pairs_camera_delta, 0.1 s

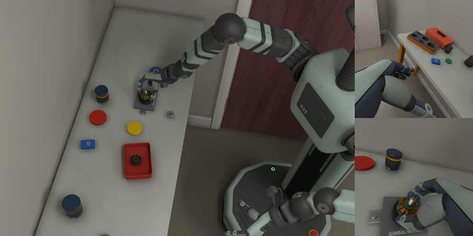R -120 -92 1661, -36 77 52, -73 -58 35, 38, tips 14 12 105, 21 62 105, 5 63 105, -8 37 47. L 161 284 1240, -69 -15 70, 40 -89 21, 81, tips 13 10 103, 18 -89 104, 3 -89 105, -11 -90 102. Base. Camera 2233, 6 -56 -83

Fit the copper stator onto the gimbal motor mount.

R: position x=+0 y=-4 z=-6 rotation rx=+0.1 ry=-0.2 rz=-0.5 grip=+17 thumb thumb_x=-1 thumb_y=-8 thumb_z=+0 index index_x=-1 index_y=+11 index_z=+0 middle middle_x=+0 middle_y=+11 middle_z=+1 ring ring_x=+0 ring_y=-1 ring_z=+4 | L: position x=+0 y=+0 z=+0 rotation rx=+0.1 ry=+0.0 rz=+0.0 | base forward=+0 left=+0 turn_left=+0.0
